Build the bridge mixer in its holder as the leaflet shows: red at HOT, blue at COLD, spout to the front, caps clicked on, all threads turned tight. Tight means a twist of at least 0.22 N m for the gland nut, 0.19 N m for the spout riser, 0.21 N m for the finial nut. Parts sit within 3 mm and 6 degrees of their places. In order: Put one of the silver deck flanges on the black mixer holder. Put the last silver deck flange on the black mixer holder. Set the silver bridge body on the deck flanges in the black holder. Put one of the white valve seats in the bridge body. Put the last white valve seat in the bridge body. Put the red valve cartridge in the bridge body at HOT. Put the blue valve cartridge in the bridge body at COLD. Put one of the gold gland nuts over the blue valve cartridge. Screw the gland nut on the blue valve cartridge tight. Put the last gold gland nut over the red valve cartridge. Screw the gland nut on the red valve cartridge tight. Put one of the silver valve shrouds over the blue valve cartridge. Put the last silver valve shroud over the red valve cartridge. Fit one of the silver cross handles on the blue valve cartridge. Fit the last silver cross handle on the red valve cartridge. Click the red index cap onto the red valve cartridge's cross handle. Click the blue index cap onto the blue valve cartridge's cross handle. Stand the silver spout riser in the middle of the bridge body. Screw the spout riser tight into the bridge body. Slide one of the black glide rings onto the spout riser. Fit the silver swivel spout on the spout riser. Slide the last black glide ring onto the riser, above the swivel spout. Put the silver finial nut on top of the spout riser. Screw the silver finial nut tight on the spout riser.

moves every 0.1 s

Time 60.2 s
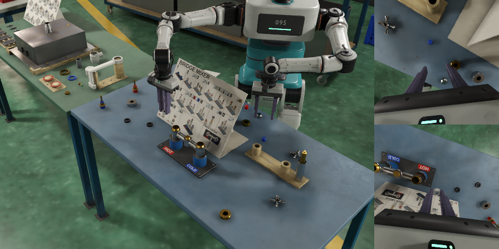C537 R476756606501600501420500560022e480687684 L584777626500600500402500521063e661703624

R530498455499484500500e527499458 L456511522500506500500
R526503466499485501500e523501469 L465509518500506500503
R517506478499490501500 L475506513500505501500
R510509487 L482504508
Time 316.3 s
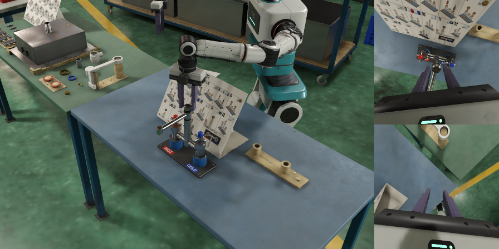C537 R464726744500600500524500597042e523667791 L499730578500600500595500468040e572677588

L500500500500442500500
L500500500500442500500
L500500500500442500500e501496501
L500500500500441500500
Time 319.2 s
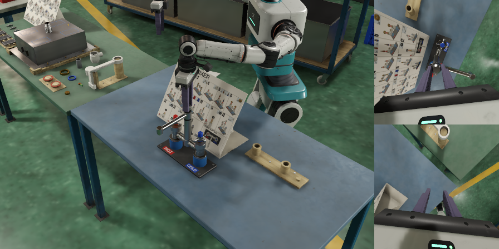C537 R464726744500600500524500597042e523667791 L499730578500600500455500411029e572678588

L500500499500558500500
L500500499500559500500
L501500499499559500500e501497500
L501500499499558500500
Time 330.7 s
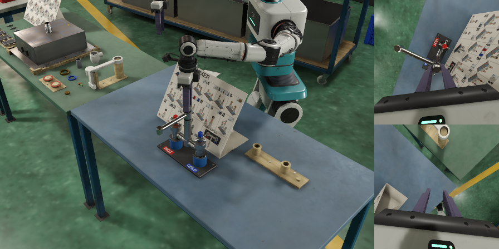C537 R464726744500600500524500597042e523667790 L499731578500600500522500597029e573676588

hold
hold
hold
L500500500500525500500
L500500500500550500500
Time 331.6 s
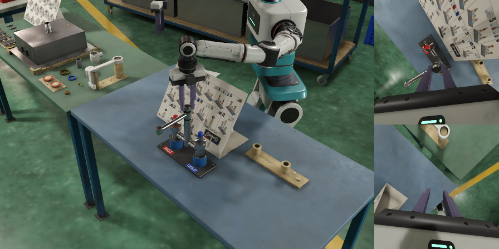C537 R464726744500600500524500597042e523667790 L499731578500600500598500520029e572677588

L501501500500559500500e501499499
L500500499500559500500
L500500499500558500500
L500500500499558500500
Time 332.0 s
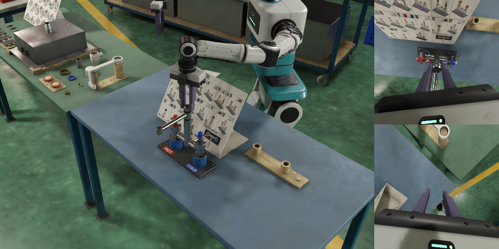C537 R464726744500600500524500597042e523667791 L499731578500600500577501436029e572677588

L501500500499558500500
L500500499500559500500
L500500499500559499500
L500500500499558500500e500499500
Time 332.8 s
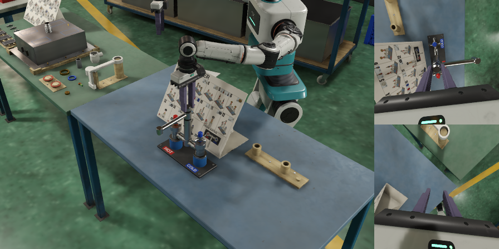C537 R464726744500600500524500597042e523667791 L499731578500600500421500439029e572679588

L500500499500558500500e501497501
L500500500500558500500
L500500500499558500500
L500500499500559500500
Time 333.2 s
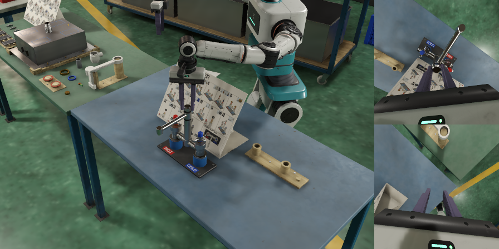C537 R464726744500600500524500597042e523667791 L499731578500600500403500523029e572678588

L500500499500559500500
L501500500500558500500
L501500500500558500500
L500500499500555500511
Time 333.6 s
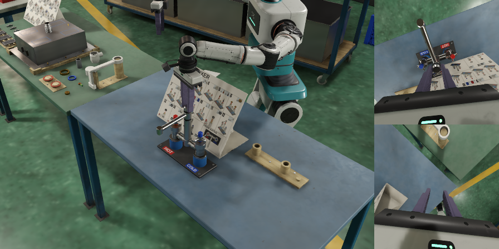C537 R464726744500600500524500597042e523667791 L499731578500600500456500590029e572679588

L500500499500536500500
L500500500500514500500
L500500500500503500500
hold
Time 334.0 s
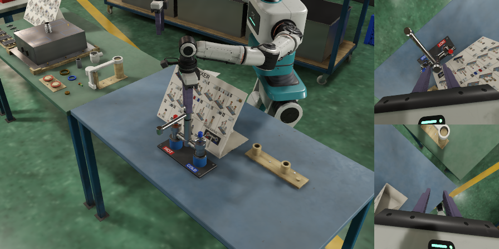C537 R464726744500600500524500597042e523667790 L499731578500600500477500597040e572680588

L500500500
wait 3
L500500500500476500500
L500500500500451500500e502497500
L500500500500443500500
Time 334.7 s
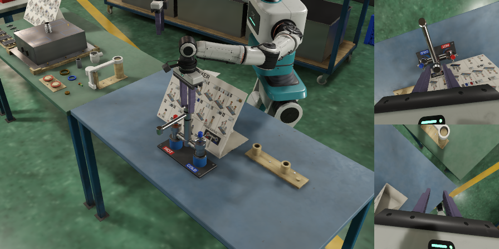C537 R464726744500600500524500597042e523667791 L499731578500600500435500576040e572679588

L500500500500442500500
L500501500500442500500
L500500500500442500500
L500500500500442500500
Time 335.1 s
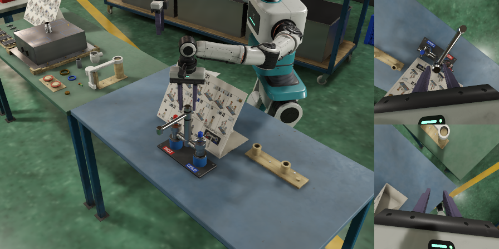C537 R464726744500600500524500597042e523667791 L499731578500600500400500498040e572679588

L500500500500442500500e501495501
L500500500500442500500
L500499500500442500500
L500500500500442500500
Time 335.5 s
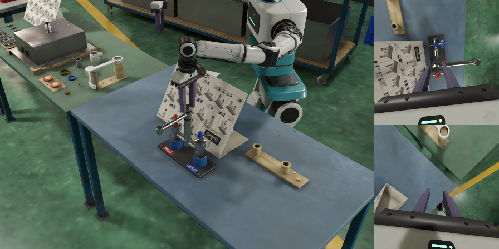C537 R464726744500600500524500597042e523667791 L499731578500600500439500421040e572678588

L500501500500442501500
L500500500500442501500
L500500500500442500500
L500500500500442500500
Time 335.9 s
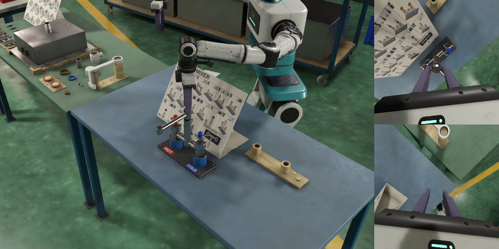C537 R464726744500600500524500597042e523667790 L499731578500600500522500403040e572678588

L500500500500442500500
L500500500500442500500e501495501
L500500500500442500500
L500499501500442500500
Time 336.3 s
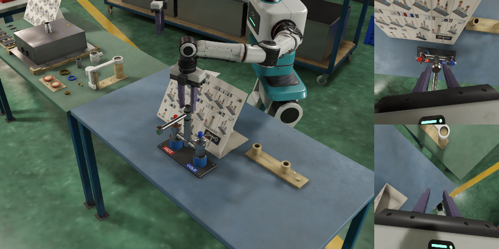C537 R464726744500600500524500597042e523667790 L499731578500600500590500456040e572677588

L500500500500442500500
L500501500500442500500
L500500500500441500500
L500500500500442500500
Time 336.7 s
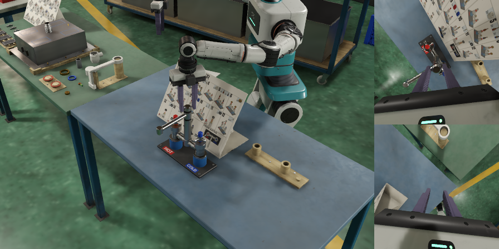C537 R464726744500600500524500597042e523667790 L499731578500600500591500542040e572677588

L500500500500442500500
L500500500500442500500
L500500500500446500478e501497500
L500500500500465500500
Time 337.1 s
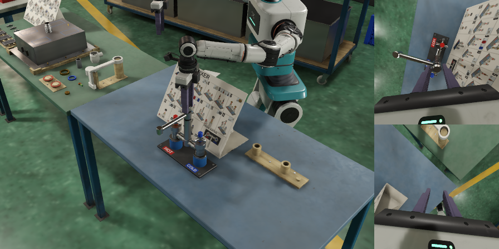C537 R464726744500600500524500597042e523667791 L499731578500600500531500595040e573677588

L500500500500485500500
hold
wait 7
L501500499
hold
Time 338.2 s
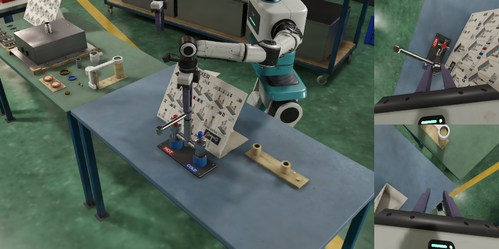C537 R464726744500600500524500597042e523667791 L499731578500600500525500597029e573676588

hold
L500500499500523500500
L500500499500546500500
L501500499500554500500
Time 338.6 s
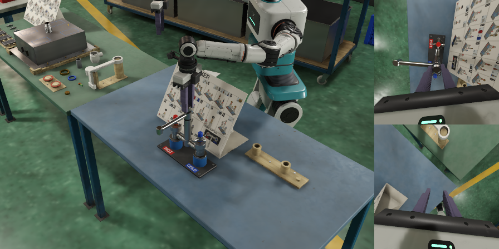C537 R464726744500600500524500597042e523667791 L499731578500600500564500576029e573677588

L501500499500555500500
L501500499500555500500
L501500499499555500500e500498500
L501500499499555500500
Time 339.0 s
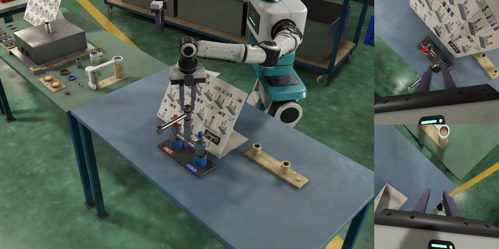C537 R464726744500600500524500597042e523667791 L499731578499600500600501503029e573677588

L501500499500555500500
L501500499500554499500
L501500499499554500500
L501500499499555500500
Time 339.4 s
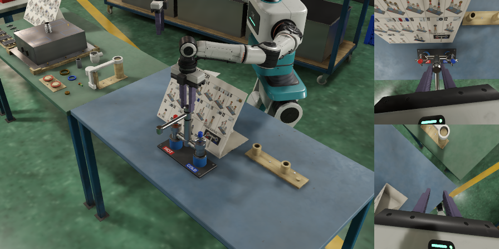C537 R464726744500600500524500597042e523667791 L499731578499600500569501428029e573678588

L501500499499555499500
L501500499500555499500
L501500499500555500500e500498500
L501500499499555500500
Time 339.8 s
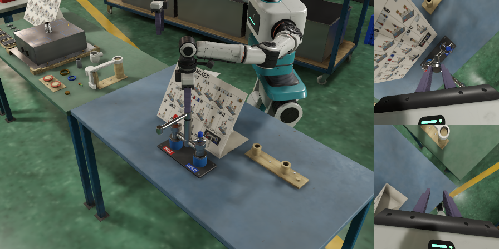C537 R464726744500600500524500597042e523667791 L499731578500600500493500400029e572678588

L501500499499555500500
L501500499499554500500
L501500499499554500500
L501500498499555500500
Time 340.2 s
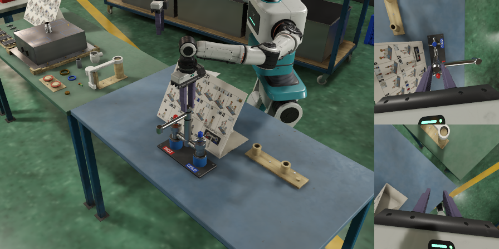C537 R464726744500600500524500597042e523667791 L499731578500600500421500438029e572679588

L501500498500555500500
L501500498500555500500
L501500499499555500500e501497500
L501500499499555500500
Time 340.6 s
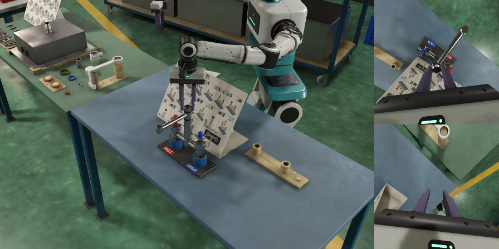C537 R464726744500600500524500597042e523667791 L499731578500600500401500516030e572679588

L501500499500554500500
L501500500500544499500
L501500500500531499500
L502501500500517499500
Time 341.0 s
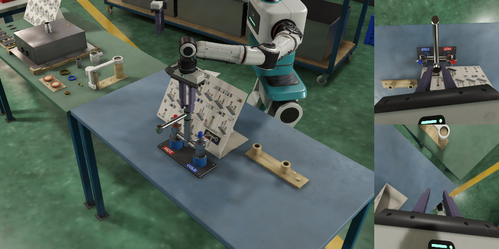C537 R464726744500600500524500597042e523667791 L499731578500600500426500567030e572679588

hold
hold
L501501500500514500500
L501501500500527500500
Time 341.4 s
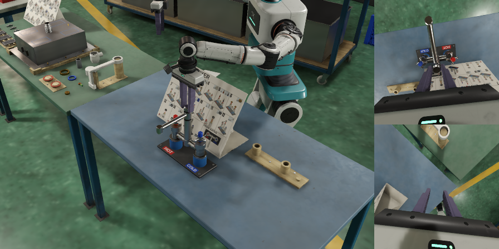C537 R464726744500600500524500597042e523667791 L499731578500600500438499578030e572679588

L501500499500529500500
L501500499499526500500
L501500499499516500500
L501500499500506499500
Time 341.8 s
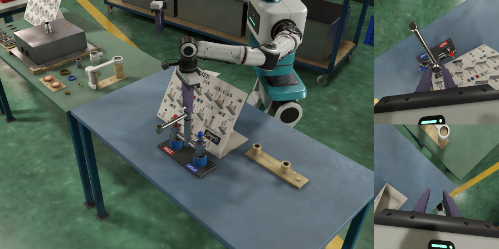C537 R464726744500600500524500597042e523667791 L499731578499600500463500593030e572680588

hold
L501500499500501500500
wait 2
L501500499500500500511
hold
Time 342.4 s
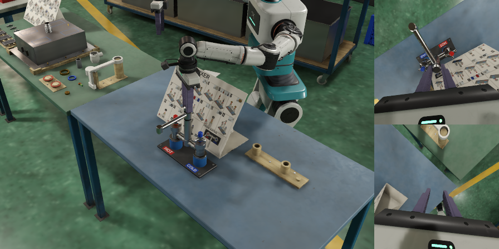C537 R464726744500600500524500597042e523667791 L499731578500600500464500593029e572680588

hold
hold
hold
hold
hold
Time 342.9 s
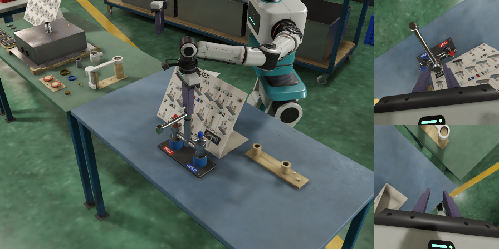C537 R464726744500600500524500597042e523667791 L499731577500600500464500593040e572680588

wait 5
L499500501
hold
L500500500
hold
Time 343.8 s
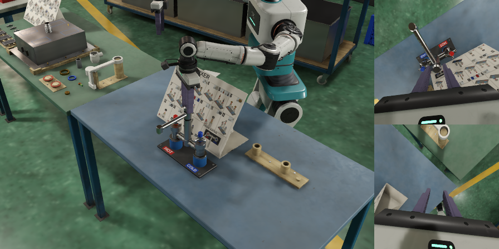C537 R464726744500600500524500597042e523667791 L499731578500600500464500593040e572680588

L500500500500497500500
L500500500500479500500
L500500500500459500500
L500500500500450500500e500495501
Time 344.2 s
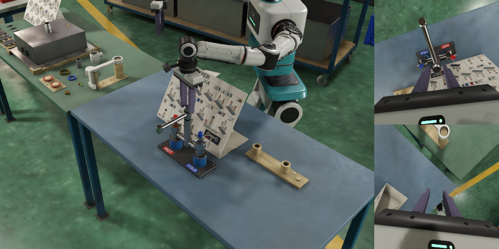C537 R464726744500600500524500597042e523667791 L499731578500600500436500577040e572680588

L500500500500449500500
L500500500500449500500
L500500500500448500500
L500500500500448500500
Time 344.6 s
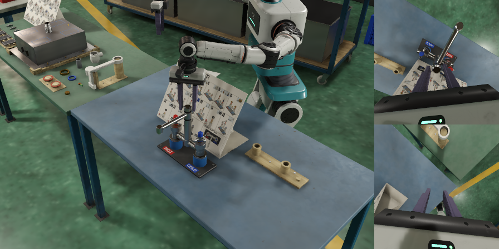C537 R464726744500600500524500597042e523667790 L499731578500600500400500509040e572679588

L500500500500452500478
L500500500500469500500
L500500500500487500500
hold
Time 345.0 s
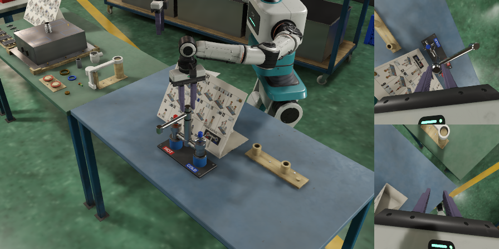C537 R464726744500600500524500597042e523667790 L499731578500600500408500462030e572679588

hold
hold
hold
L500500500500523500500
L500500500500547500500
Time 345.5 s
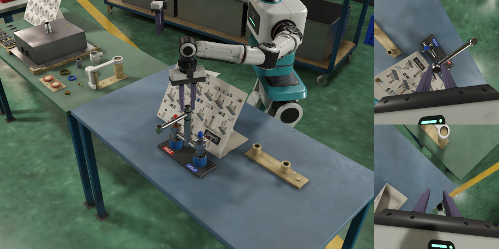C537 R464726744500600500524500597042e523667790 L499731578500600500401500484029e572679588

L500500500500556500500
L500500500500555500500
L500500500500545500500e501497500
L500500500500531499500
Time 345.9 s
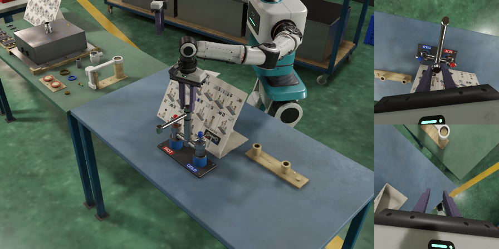C537 R464726744500600500524500597042e523667790 L499731578500600500415500553030e572679588

L501500500500517500500
hold
L501500500500502500500
hold
L501500500500501499514
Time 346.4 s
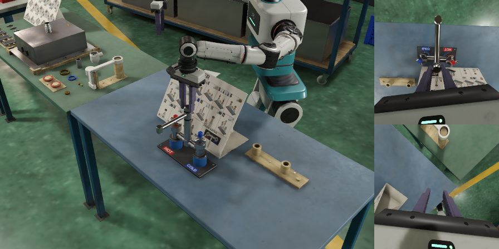C537 R464726744500600500524500597042e523667790 L499731578499600500420500560029e572679588

hold
hold
hold
L500500500
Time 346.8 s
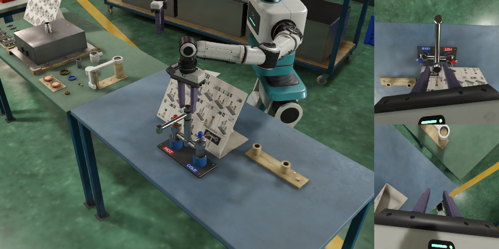C537 R464726744500600500524500597042e523667790 L499731578500600500421500561043e572679588

hold
L499498500
L500489500
L502478497500499501507
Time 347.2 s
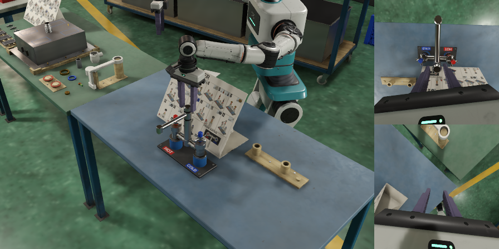C537 R464726744500600500524500597042e523667790 L499729578500600500421500561043e572678588

L510474487
L520475474500499500523
L529480462
L535485455500500500534
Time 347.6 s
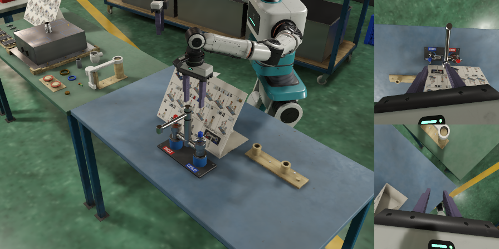C537 R464726744500600500524500597042e523667790 L507719567499600500420499560067e576675587

L536490453
L534493457
L526496467
L517498477
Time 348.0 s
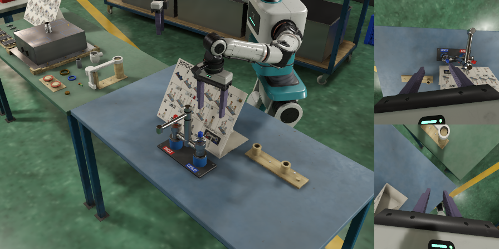C537 R464726744500600500524500597042e523667791 L521715549499600501420499560081e582675584

L509500488
L503500496
hold
hold
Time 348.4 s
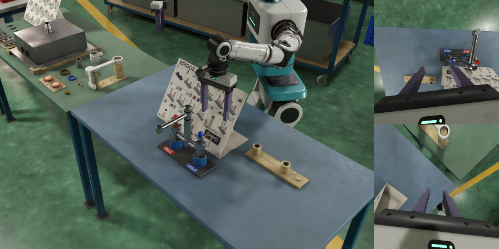C537 R464726744500600500524500597042e523667791 L524715546499600500420499560081e583675584

hold
hold
hold
hold
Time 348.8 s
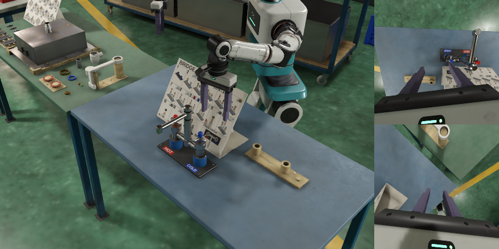C537 R464726744500600500524500597042e523667790 L524715546499600500420500560081e583675584

hold
hold
hold
hold
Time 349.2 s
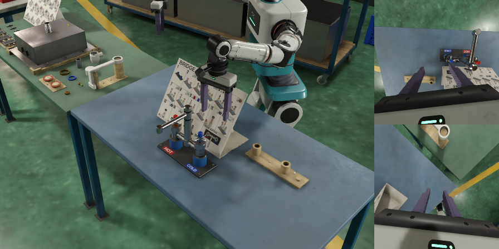C537 R464726744500600500524500597042e523667790 L524715546499600500420500560081e583675584

done
